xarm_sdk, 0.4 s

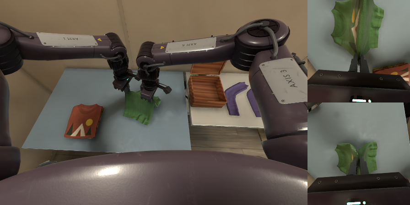R 468 -2 957, -1 0 -100, -89 45 0, 7. L 532 127 958, 0 -1 -100, -89 45 0, 6. Base. Camera 125 -2 1517, 50 -2 -86, -5 -100 0
right.set_servo_cartesian([467.7, -2.0, 957.1, 179.8, -0.2, -116.5])
right.set_gripper_position(53)
left.set_servo_cartesian([532.0, 126.8, 957.8, -180.0, -0.4, -116.8])
left.set_gripper_position(44)
base.move(0.0, 0.0, 0.0)

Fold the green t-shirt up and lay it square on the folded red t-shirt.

right.set_servo_cartesian([470.3, -2.4, 991.7, 179.8, -0.4, -115.5])
right.set_gripper_position(34)
left.set_servo_cartesian([533.4, 127.1, 993.0, -180.2, 0.0, -115.8])
left.set_gripper_position(32)
